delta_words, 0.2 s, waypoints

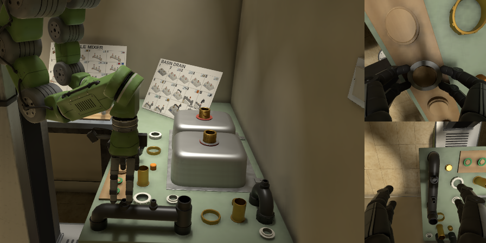R -121 460 692, 0 100 0, -2 0 100, 126, tips 18 -74 147, 18 74 147, -18 74 147, -18 -74 147. L -191 623 1105, 0 100 0, 93 0 -38, 55, tips 18 35 136, 18 -36 136, -18 -36 136, -18 35 136. Base. Camera 637, 2 38 92, 100 -5 0

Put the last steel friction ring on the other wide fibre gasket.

R right 0 L right 0 tipaway 0 close 21t500491497i500515496m500515496r500486496 B500500500
